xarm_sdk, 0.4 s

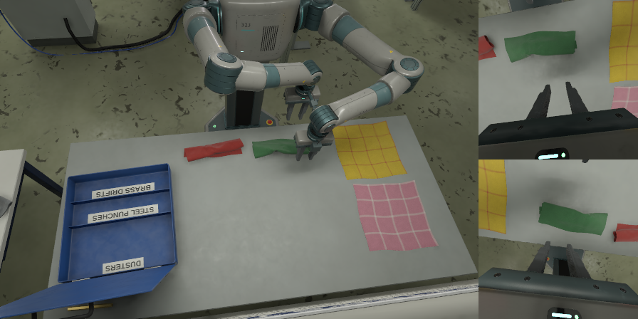R 396 134 1021, 0 0 -100, 1 -100 0, 42. L 591 136 1022, 0 0 -100, -1 100 0, 39. Base. Camera 1092 -217 2045, -45 8 -89, 11 99 4
right.set_servo_cartesian([396.4, 133.7, 1021.2, 180.0, -0.1, 0.4])
right.set_gripper_position(279)
left.set_servo_cartesian([591.4, 135.8, 1021.9, -179.8, 0.1, -179.7])
left.set_gripper_position(261)
base.move(0.0, 0.0, 0.0)

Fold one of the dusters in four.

right.set_servo_cartesian([396.8, 134.6, 1021.1, 179.9, -0.1, 0.4])
left.set_servo_cartesian([591.7, 136.6, 1021.5, -179.7, 0.0, -179.7])
base.move(6.4, 119.9, 0.0)
